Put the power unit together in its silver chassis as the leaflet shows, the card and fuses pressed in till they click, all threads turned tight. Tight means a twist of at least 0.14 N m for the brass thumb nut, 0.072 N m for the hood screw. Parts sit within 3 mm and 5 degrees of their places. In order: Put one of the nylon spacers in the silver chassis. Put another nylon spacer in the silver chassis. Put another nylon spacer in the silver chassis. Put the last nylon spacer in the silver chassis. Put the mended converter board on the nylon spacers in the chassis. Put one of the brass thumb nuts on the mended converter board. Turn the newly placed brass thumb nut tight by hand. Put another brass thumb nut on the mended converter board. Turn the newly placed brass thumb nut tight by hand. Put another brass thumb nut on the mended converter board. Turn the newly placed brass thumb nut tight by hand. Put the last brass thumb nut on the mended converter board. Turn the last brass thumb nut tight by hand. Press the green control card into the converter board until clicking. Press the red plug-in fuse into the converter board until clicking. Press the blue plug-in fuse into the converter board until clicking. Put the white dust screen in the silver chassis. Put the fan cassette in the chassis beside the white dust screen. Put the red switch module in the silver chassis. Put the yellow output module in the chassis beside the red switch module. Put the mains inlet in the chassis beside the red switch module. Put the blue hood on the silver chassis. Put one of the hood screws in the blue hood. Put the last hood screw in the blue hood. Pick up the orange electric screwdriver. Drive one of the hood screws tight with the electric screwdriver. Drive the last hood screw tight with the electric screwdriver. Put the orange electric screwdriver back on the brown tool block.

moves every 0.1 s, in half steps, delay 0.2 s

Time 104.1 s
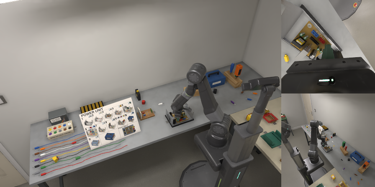C541 R548852559500600500462500408000e567708530

R502506500500616500500
R502506500500616500500
R502506500500616500500
R502506500500616500500
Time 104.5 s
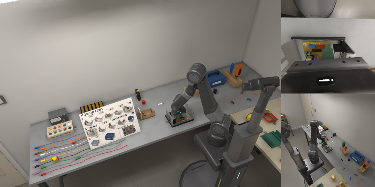C541 R548852559500600500410500457000e567708530

R502506500500616500500
R502506500500616500500
R502506500500616500500
R502506500500616500500
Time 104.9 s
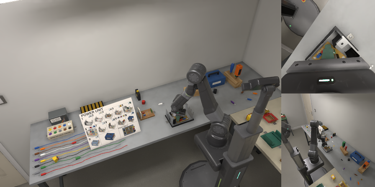C541 R548852559500600500412500548000e567708530

R502506500500616500500
R502506500500616500500
R502506500500616500500
R502506500500590500500
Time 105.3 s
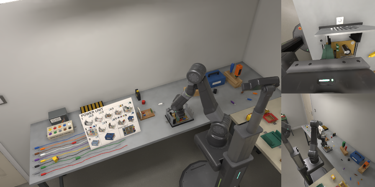C541 R548852559500600500477500597000e567708530

R502506500500546500500
hold
hold
R502500500500492500500
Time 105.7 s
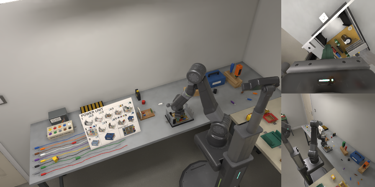C541 R548852559500600500527500596000e567708530

R502494500500476500500
R502494500500438500500
R502496500500400500500
R502498500500382500500
